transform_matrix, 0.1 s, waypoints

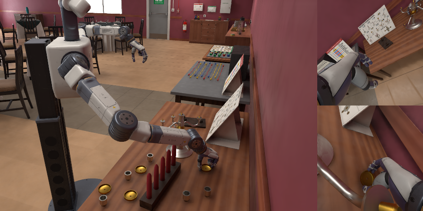R 659 -386 16, 0 0 -100, 97 26 0, 48, tips 15 13 124, 24 76 125, 6 76 125, -9 40 60, -21 39 54. L 429 400 373, 0 0 -100, -91 42 0, 55, tips 15 -12 125, 24 -82 125, 6 -82 126, -10 -40 66, -21 -39 59. Base. Camera 223 -1291 769, 19 90 -40, 98 -20 2
right matrix: -0.256 0.967 0.005 0.659 0.967 0.256 -0.003 -0.386 -0.004 0.004 -1.000 0.016; gripper: 0.048; thumb: 0.015 0.013 0.124; index: 0.024 0.076 0.125; middle: 0.006 0.076 0.125; ring: -0.009 0.040 0.060; little: -0.021 0.039 0.054
left matrix: -0.424 -0.905 0.000 0.429 -0.905 0.424 0.001 0.400 -0.001 0.000 -1.000 0.373; gripper: 0.055; thumb: 0.015 -0.012 0.125; index: 0.024 -0.082 0.125; middle: 0.006 -0.082 0.126; ring: -0.010 -0.040 0.066; little: -0.021 -0.039 0.059
base: 0.000 0.000 0.000

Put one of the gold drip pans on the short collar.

right matrix: -0.256 0.967 0.005 0.659 0.967 0.256 -0.003 -0.386 -0.004 0.004 -1.000 0.017; gripper: 0.035; thumb: 0.016 0.028 0.123; index: 0.023 0.067 0.124; middle: 0.006 0.069 0.123; ring: -0.009 0.041 0.059
left matrix: -0.433 -0.902 0.000 0.430 -0.902 0.433 0.000 0.399 0.000 0.001 -1.000 0.373; little: -0.021 -0.039 0.058
